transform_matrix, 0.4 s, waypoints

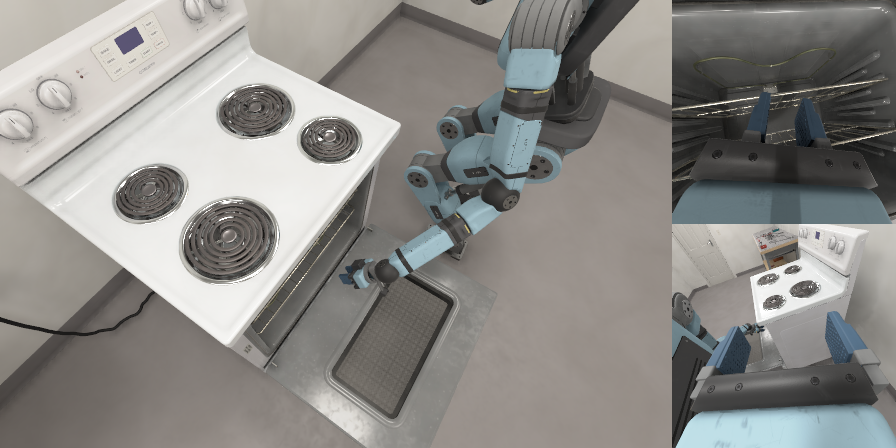R 398 -55 964, 23 97 -13, 97 -23 -4, 94. L 199 775 225, 67 22 -71, 0 96 29, 33. Camera 24 1168 1354, 25 -42 -87, -83 -55 3
right matrix: 0.068 0.972 0.226 0.398 0.113 -0.232 0.966 -0.055 0.991 -0.040 -0.125 0.964; gripper: 0.094
left matrix: -0.744 0.001 0.668 0.199 0.196 0.956 0.218 0.775 -0.638 0.293 -0.712 0.225; gripper: 0.033

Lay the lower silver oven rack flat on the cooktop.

right matrix: 0.068 0.972 0.226 0.398 0.113 -0.232 0.966 -0.055 0.991 -0.040 -0.125 0.963
left matrix: -0.744 0.001 0.668 0.312 0.196 0.956 0.218 0.785 -0.638 0.293 -0.712 0.224; gripper: 0.030
